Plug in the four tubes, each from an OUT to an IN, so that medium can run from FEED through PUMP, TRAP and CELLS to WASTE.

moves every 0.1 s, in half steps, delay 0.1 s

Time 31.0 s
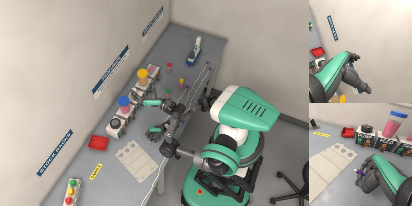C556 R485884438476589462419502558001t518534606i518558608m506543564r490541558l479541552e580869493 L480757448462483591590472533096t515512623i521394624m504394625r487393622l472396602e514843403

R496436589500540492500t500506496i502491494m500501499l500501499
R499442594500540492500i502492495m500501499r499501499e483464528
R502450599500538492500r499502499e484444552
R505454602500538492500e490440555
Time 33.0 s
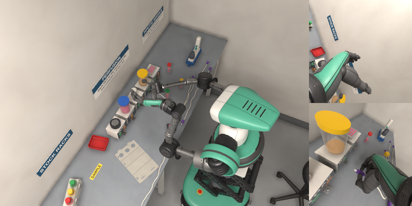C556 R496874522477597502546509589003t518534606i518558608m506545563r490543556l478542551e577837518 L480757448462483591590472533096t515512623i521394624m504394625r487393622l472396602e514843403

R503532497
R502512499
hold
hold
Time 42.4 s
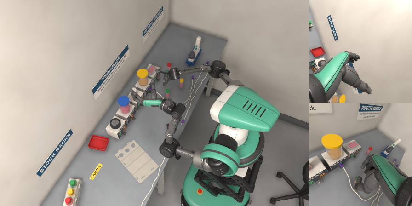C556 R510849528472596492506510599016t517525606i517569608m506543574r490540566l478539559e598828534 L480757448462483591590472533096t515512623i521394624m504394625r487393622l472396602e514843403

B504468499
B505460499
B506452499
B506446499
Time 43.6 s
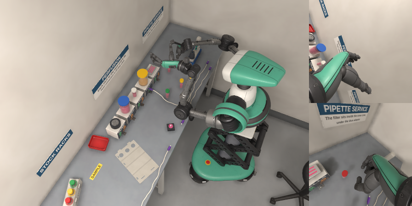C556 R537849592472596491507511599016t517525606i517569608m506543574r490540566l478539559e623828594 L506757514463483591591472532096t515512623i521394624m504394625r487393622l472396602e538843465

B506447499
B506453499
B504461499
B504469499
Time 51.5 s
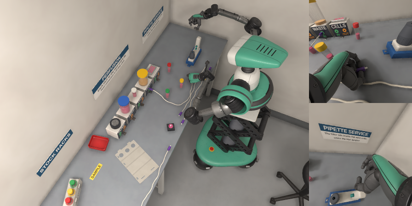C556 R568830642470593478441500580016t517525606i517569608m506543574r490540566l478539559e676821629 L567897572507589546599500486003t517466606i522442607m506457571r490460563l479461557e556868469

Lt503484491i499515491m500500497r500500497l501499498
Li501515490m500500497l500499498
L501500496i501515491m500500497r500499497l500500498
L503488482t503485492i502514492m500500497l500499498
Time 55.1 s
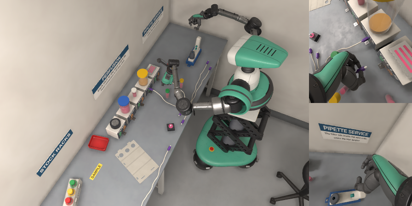C556 R568831642470593478441500580016t517525606i517569608m506543574r490540566l478539559e676821629 L513880555504586550542453578003t517466606i518442608m506455562r490457556l478458551e540839469

L482500538499498498500
L489504543499496498500e506486548
L495508544i501506497
L500512542500498500500t499496498
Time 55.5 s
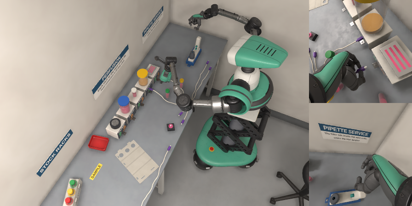C556 R568831642470593478441500580016t517525606i517569608m506543574r490540566l478539559e676821629 L510880561504587550540453579003t517466606i518442608m506455562r490457556l478458551e541838477

L501518540500498500500
L502522536498498499500
L500524527
L499522516500498500500
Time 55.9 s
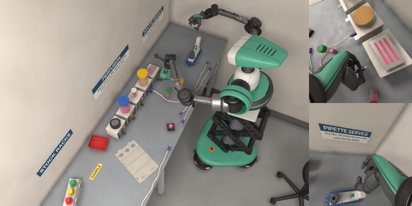C556 R568831642470593478441500580016t517525606i517569608m506543574r490540566l478539559e676821629 L510884570504587549538453580003t517466606i518442608m506455562r490457556l478458551e544837486

L500516506
hold
hold
L500498500
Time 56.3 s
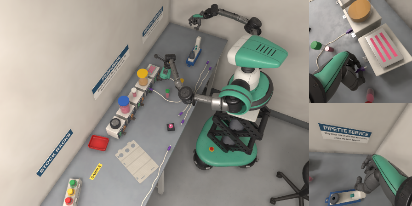C556 R568831642470593478441500580016t517525606i517569608m506543574r490540566l478539559e676821629 L510888572504587549538453580003t517466606i518442608m506455562r490457556l478458551e545838489

L498498501
L492500506501498498500
L485500508499496496500
L484500510
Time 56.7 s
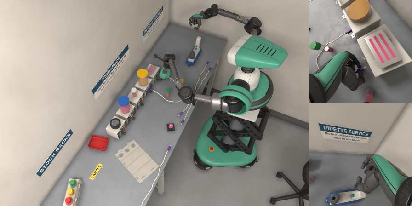C556 R568831642470593478441500580016t517525606i517569608m506543574r490540566l478539559e676821629 L509888573504587549536453580003t517466606i518442608m506455562r490457556l478458551e546838490

L488498507
L493500504
L493500502
L495500503505500497500
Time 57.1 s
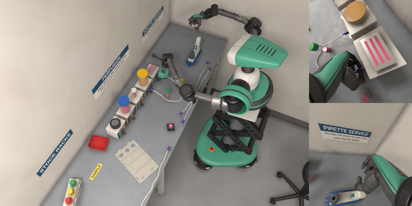C556 R568831642470593478441500580016t517525606i517569608m506543574r490540566l478539559e676821629 L506888574505587549535453581003t517466606i518442608m506455562r490457556l478458551e547836493

L496498501507500496500
L496498501499500502500i501506496
L495498503489500507500t501493497i502509495m500500501r500500501
L494498505495498503500t502486492i503515490m500501502r500501502l500501501
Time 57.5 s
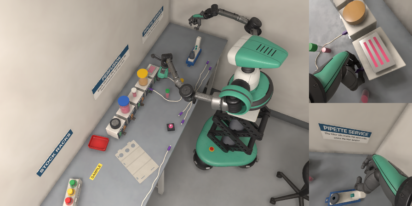C556 R568830642470593478441500580016t517525606i517569608m506543574r490540566l478539559e676821629 L506888574505587549535452580003t516466606i518442608m506455562r490457556l478458551e547837493

L494500505507498496500t504478486i505522483
L491500503512498493500t505473481i506526478r499500500
L490498505508498494500t506471478i506528475m500499499r500499499l500499500
L487498509498496499500
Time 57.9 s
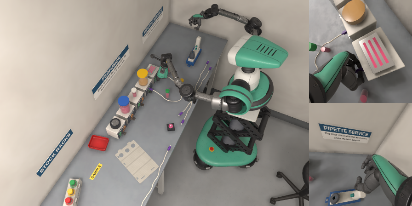C556 R569830642470593478440499580016t517525606i517569608m506543574r490540566l478539559e676821629 L505888575506585552533449579002t515465606i519441608m506456564r490457557l478459552e547837494

L484498512488496505500t507472479l500499499
L483500514483498507500i507529474
L482498511485500508500e525468549
L481500507500500500500i508530475e504478514
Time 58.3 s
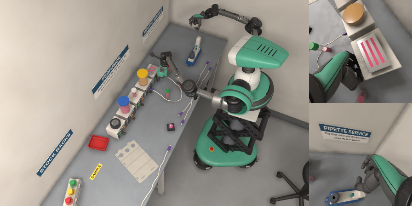C556 R569830642470593478441499580016t517525606i517569608m506543574r490540566l478539559e676821629 L504888576504589545532456584000t513462604i518438608m506455563r490457556l478458551e550834500

L482500505514500494500e487494481
L487500502514500494500
hold
L489500503
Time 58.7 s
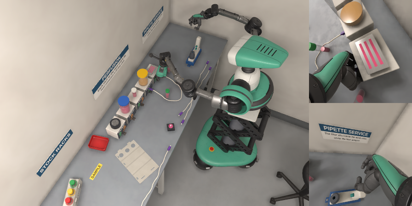C556 R569830642470593478441499580016t517525606i517569608m506543574r490540566l478539559e676821629 L504887577505586551531450581000t512461604i518438609m506455563r490457556l478458551e549832499

hold
hold
L496500499
L504500495
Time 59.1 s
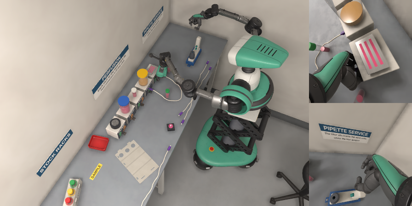C556 R569830642470593478441499580016t517525606i517569608m506543574r490540566l478539559e676821629 L504887577505586551531450581000t512461604i518438609m506455563r490457556l478458551e549832499

L504500493
hold
hold
hold
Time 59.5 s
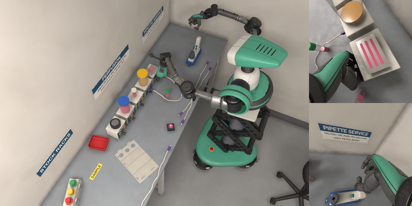C556 R568831642470593478441500580016t517525606i517569608m506543574r490540566l478539559e676821630 L504887576505586551531450581000t514461604i518438608m506455563r490457556l478458551e548833497

Lt504486492i504518490
Lt499500500i500501500
Lt500501500i500499500
Lt500501499i500497499
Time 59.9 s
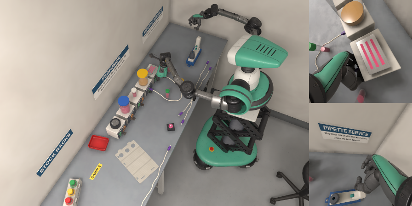C556 R568831642470593478441500580016t517525606i517569608m506543574r490540566l478539559e676821629 L504887576505586551531450581002t514463605i518439609m506455563r490457556l478458551e548833496

Lt500501499i500497500
Lt500502500i500497500
Lt500511501i499493500m500501504r500502503l501502502
Lt501510502i499495500m500500506r500501503l500501502
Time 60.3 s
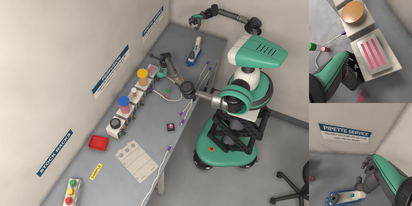C556 R568831642470593478441500580016t517525606i517569608m506543574r490540566l478539559e676821629 L504888576505586551531450581006t514465604i518435609m506455563r490457556l478458551e548833496

Lt502507501i499497499m500500506r500502507l500501504
Lt502502501m500500506l500501503
Lt502501501m500501505r500500504l501502504
Lm500501504r500500502l501502503
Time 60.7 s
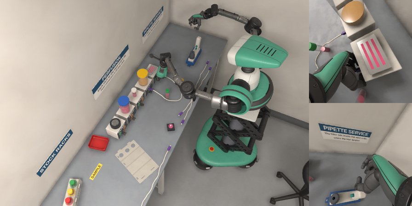C556 R568831642470593478441500580016t517525606i517569608m506543574r490540566l478539559e676821629 L504888576505586551531450581016t516474606i517431608m506455571r490459563l478460555e548833496

L504490493r500500502l501501503
L514474481
L520456468502504501500r500501501
L525444457501512504500l500499501
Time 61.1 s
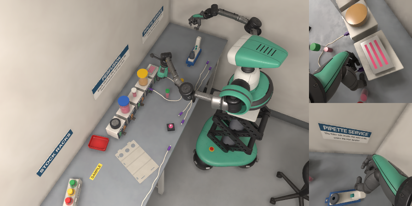C556 R568831642470593478441500580016t517525606i517569608m506543574r490540566l478539559e676821629 L506884573505586551531450581016t517475607i517431608m506456574r490459565l479461558e546833493

L526440449502522509500
L525444445503530511500e471486416
L520450439502536513500
L517454430502538513500
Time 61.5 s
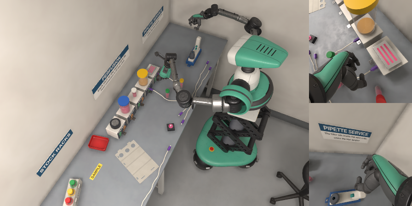C556 R568831642470593478440500580016t517525606i517569608m506543574r490540566l478539559e676821629 L511872563507585551548452573017t517475607i517431608m506456574r490460566l479461559e540832478

L516458419502538513500
L515460408502536513500
L514464400502536513500
L511468395502534513500
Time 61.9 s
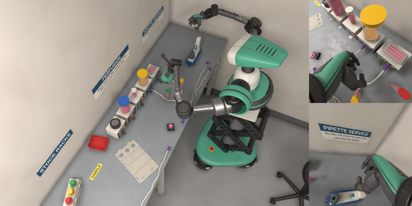C556 R568831642470593478440500580016t517525606i517569608m506543574r490540566l478539559e676821629 L514864546511586551570457557017t517475607i517431608m506456574r490460566l479461559e538830457

L510474392503532511500e529482369
L507478393503530511500
L506484391503530511500
L504488390501528511500
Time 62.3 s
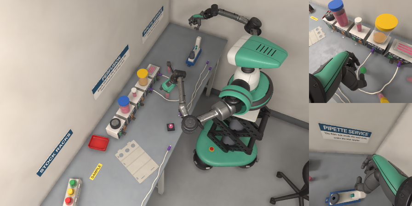C556 R568831642470593478440500580016t517525606i517569608m506543574r490540566l478539559e676821629 L516859526514586550583462541017t517475607i517431608m506456574r490460566l479461559e544827430

L502494390502526509500
L502496390502524509500
L500500389503524509500
L500502389503524509500
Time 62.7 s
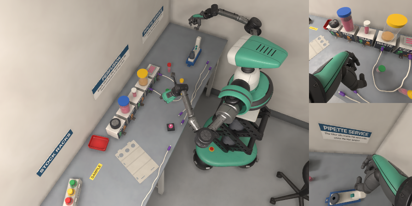C556 R568831642470593478440500580016t517525606i517569608m506543574r490540566l478539559e676821629 L517857501517586548593470521017t517475607i517431608m506456574r490460566l479461559e561821406

L498506389502524509500
L497510391502524509500e613462451
L496514390502524509500e605472465
L496516390503524509500e595480476
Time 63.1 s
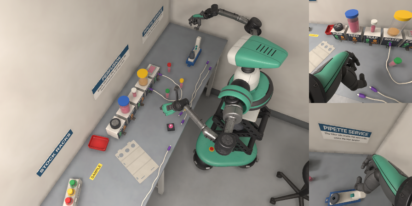C556 R568831642470593478441500580016t517525606i517569608m506543574r490540566l478539559e676821629 L517859478519586547597477504017t517475607i517431608m506456574r490460566l479461559e585811392

L496520390503524509500e582488483
L495522392502524509500
L494528394501524511500
L496534396501526511500
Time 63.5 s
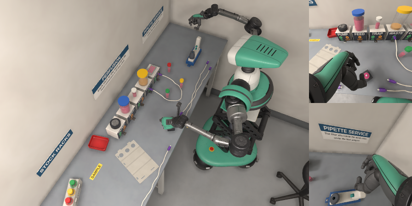C556 R568830642470593478440500580016t517525606i517569608m506543574r490540566l478539559e676821629 L516863455520587545598483488017t517475607i517431608m506456574r490460566l479461559e602809388

L495540400503528511500
L494546402502530513500e516540496
L494554408502532513500e501544498
L495564419502536515500e485546500
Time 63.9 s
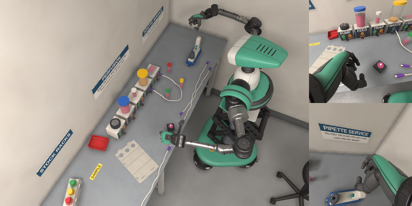C556 R568831642470593478441500580016t517525606i517569608m506543574r490540566l478539559e676821629 L515872434521588543595493469017t517475607i517431608m506456574r490460566l479461559e608814387

L495566440502530513500
L498560466502518509500
L501542484499508504500
L502518494
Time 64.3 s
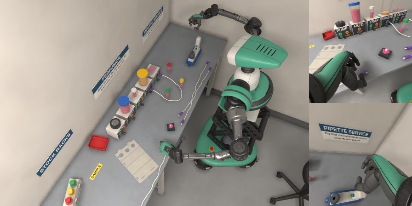C556 R568830642470593478441500580016t517525606i517569608m506543574r490540566l478539559e676821629 L514885423522589541588500453017t517475607i517431608m506456574r490460566l479461559e605822387

L500504500
L500500500500500500500
hold
hold
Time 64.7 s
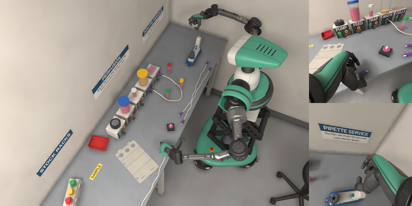C556 R568831642470593478441500580016t517525606i517569608m506543574r490540566l478539559e676821629 L515886423522589540588500452017t517475607i517431608m506456574r490460566l479461559e604822387

hold
hold
L501514502500498500500
L500530506500496500500
L500538506
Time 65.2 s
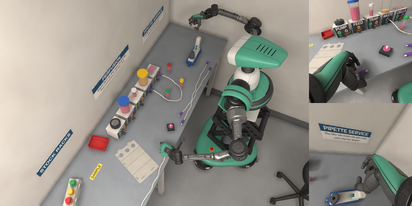C556 R568831642470593478441500580016t517525606i517569608m506543574r490540566l478539559e676821629 L515888423522589540588500453017t517475607i517431608m506456574r490460566l479461559e604822387

L499534502500498500500t500497500i500503500
L500528500t501492500i501508500
L500522500t500493500i500505500
L502512501t501492497i502507497m500500499r500500499l500500499
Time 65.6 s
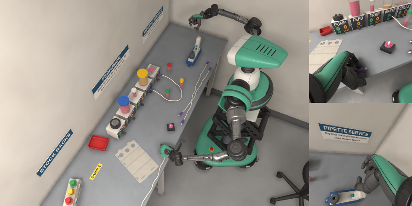C556 R568831642470593478441500580016t517525606i517569608m506543574r490540566l478539559e676821629 L514895423521589541589500454010t517470607i518436608m506456574r490460566l479461559e603823388

Lt500503500i500502500m500500501r499500500l500500501
Lt500501500i500504500m500500501r500500501l500500501
L500500500t500500499i500503499m500500501r500500501
Lt501484492i503516491m500500497r500499498l501500498
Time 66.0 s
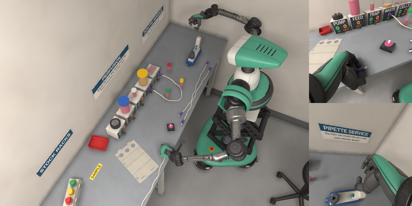C556 R568831642470593478441500580016t517525606i517569608m506543574r490540566l478539559e676821629 L515896423521589541589500454007t518469606i518439607m506456574r490460566l478461560e602824388

Lt500499501i500501501m500500499r500499500l501500500
Lt501492497i501507497m500500499r500500499l500500499
Lt502482490i501516491m500500498r500500497l500500498
Lt503476485i504521485m500500497r500500497
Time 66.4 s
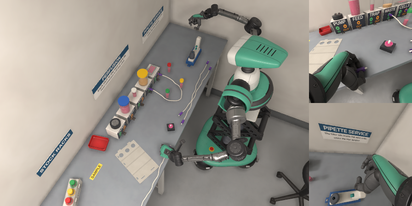C556 R568831642470593478441500580016t517525606i517569608m506543574r490540566l478539559e676821629 L514896424521589541589500454003t518467606i519441607m506457573r490460565l479461559e602824388

Lt503479486i503519486m500500497r500500497l501500497
Lt503478486i503520487m500500497r500500497
Lm500500497l501499498
L500488500t503480488i504518489m500500497r500500497l500500498
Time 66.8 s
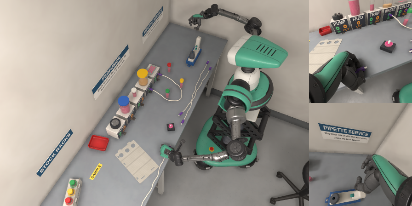C556 R568831642470593478441500580016t517525606i517569608m506543574r490540566l478539559e676821629 L514896424521589540589500454002t518466606i519442607m506456569r490460561l479460556e602824388

L499468502500498500500t502482489i503517490m500500497l500500498
L493450508498490499500t502484490i503515491m500500497r500499497l500500498
L492440514495476496500t502486492i503514492m500500497l500499498
L487440521495464496500t501488493i502513492m500499498l500499498
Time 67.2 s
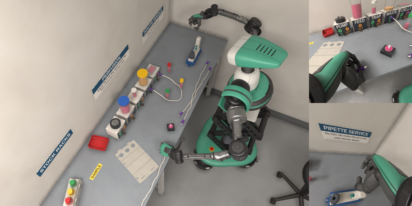C556 R568830642470593478441500580016t517525606i517569608m506543574r490540566l478539559e676821629 L513889425519589541591499458001t518465606i519442608m506456565r490459558l479460553e604822387

L481446528495462496500t501489494i502511493m500499498r499499499
L476452532493462496500t501490495m500499499l500499499
L473458536493462494500i499510494r500499499
L469464541493460496500t502491495r500499499e479458506
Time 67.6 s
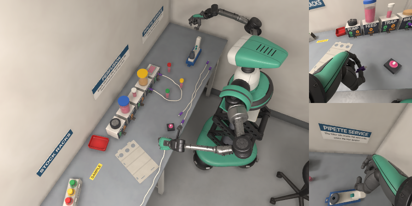C556 R568830642470593478441500580016t517525606i517569608m506543574r490540566l478539559e676821629 L509878430511591540599495485002t517465606i519442608m506455563r490458557l478459551e607813387

L467468547495460496500i501509494
L464474550495462496500
L462480551495462496500i502509495
L459486554493460496500
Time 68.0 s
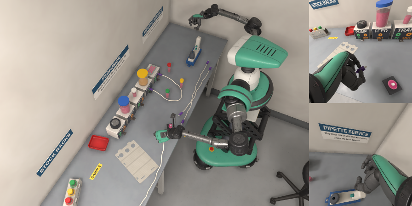C556 R568830642470593478441500580016t517525606i517569608m506543574r490540566l478539559e676821629 L502872440504592538599491512003t518466606i518442608m506455563r490458556l478458551e601805389

L455488553493460496500t501490495i502510494
L455494553494460498500
L455498553494460498500
L454504555492460498500
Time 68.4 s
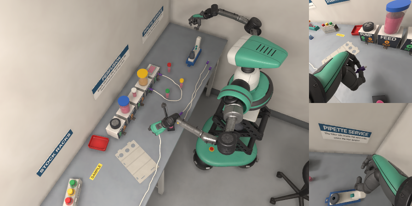C556 R568831642470593478441500580016t517525606i517569608m506543574r490540566l478539559e676821629 L492870451496594534592490539003t518466606i518442608m506455563r490458556l478458551e587809392

L454508555493460496500
L455516553493460496500
L456522549493462496500
L459526546492462498500
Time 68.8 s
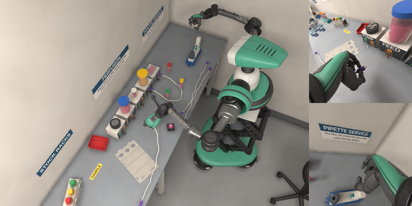C556 R568831642470593478441500580016t517525606i517569608m506543574r490540566l478539559e676821629 L483873462491595528576489564003t518466606i518442608m506455563r490458556l478458551e568819400

L460530544492462498500e432544572
L461536540492462498500
L462540537493462496500
L468546530495470496500
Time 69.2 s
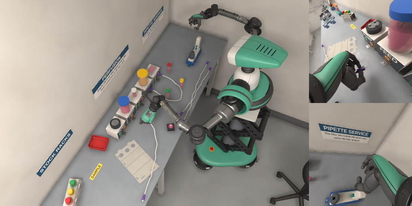C556 R568830642470593478441499580016t517525606i517569608m506543574r490540566l478539559e676821629 L474880470487597520556491582003t518466606i518442608m506455563r490458556l478458551e553829415

L474546524498486499500
L484534512
L493516504
hold
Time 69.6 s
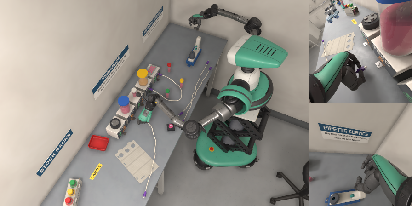C556 R568831642470593478441500580016t517525606i517569608m506543574r490540566l478539559e676821629 L469888474486597518548491588003t518466606i518442608m506455563r490458556l478458551e547835426

hold
hold
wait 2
L485498508499498502500
L471498519
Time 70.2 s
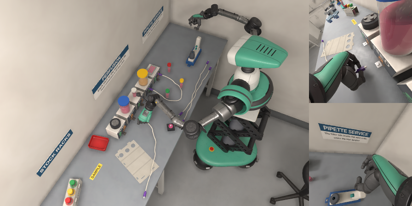C556 R568831642470593478441500580016t517525606i517569608m506543574r490540566l478539559e676821629 L469888474486597518548491587003t518466606i518442608m506455563r490458556l478458551e547835426

L463498524501496502500
L464498523
L477498514
hold
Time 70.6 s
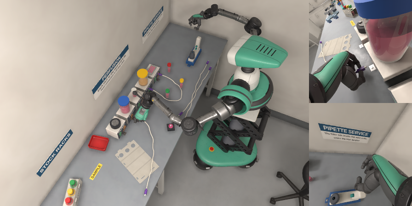C556 R568831642470593478441500580016t517525606i517569608m506543574r490540566l478539559e676821629 L462888478485597518546491588003t518466606i518442608m506455563r490458556l478458551e544836434

hold
hold
hold
L493500504
